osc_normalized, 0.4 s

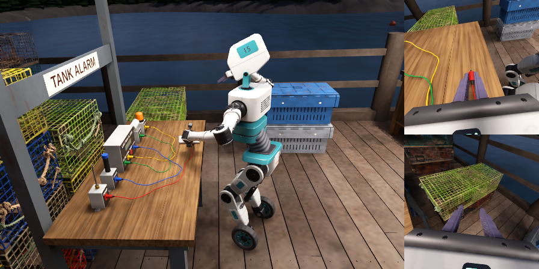R 478 -415 269, 79 -21 -58, -25 -97 0, 50. L 338 292 19, 38 -69 -62, -87 -49 0, 15. Base. Camera -648 1702 912, 48 -76 -43, -85 -52 -4

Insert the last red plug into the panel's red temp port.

[0.000, 0.000, 0.000, 0.000, 0.000, 0.000, 0.21, 0.107, 0.182, 0.293, 0.004, 0.003, 0.235, 1.00, 0.000, 0.000, 0.000]
